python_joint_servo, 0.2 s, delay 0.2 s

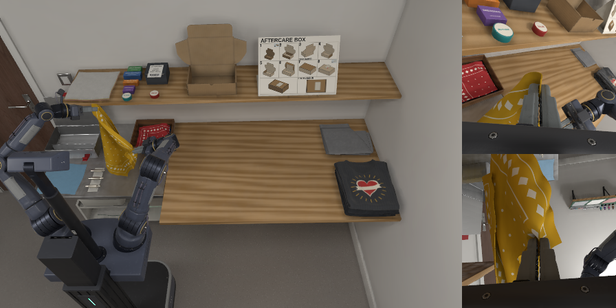R joints 22 14 8 100 47 79 -115, 436 -156 1140, 9 92 -38, -99 10 0, 2. L joints 28 35 95 76 -48 56 -153, 514 6 1364, 54 -73 -42, -59 -69 42, 2. Torso joints 517. Base. Camera -742 -705 2449, 66 3 -75, 1 -100 -3
right.servo_j([0.379, 0.243, 0.134, 1.748, 0.818, 1.370, -2.005])
right.gripper.move(0.002)
left.servo_j([0.491, 0.610, 1.666, 1.325, -0.845, 0.981, -2.663])
left.gripper.move(0.002)
torso.move(0.517)
base.move(0.000, 0.000, 0.000)

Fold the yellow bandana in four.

right.servo_j([0.385, 0.248, 0.132, 1.744, 0.818, 1.380, -2.012])
right.gripper.move(0.019)
left.servo_j([0.491, 0.610, 1.667, 1.325, -0.845, 0.981, -2.665])
left.gripper.move(0.000)
